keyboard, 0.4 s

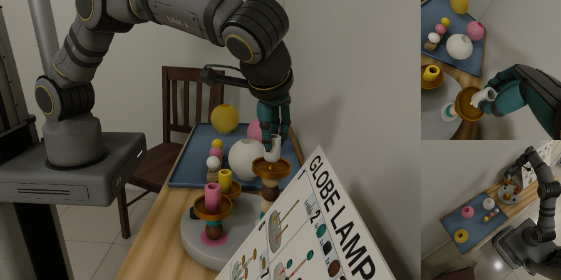R 102 206 495, 0 100 0, 54 0 84, 20, tips 13 24 104, 19 56 105, 4 56 105. Base. Camera 410, -1 38 93, 100 3 0

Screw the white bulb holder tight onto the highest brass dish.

> x15 thumb 1 0 0 middle 0 -1 0
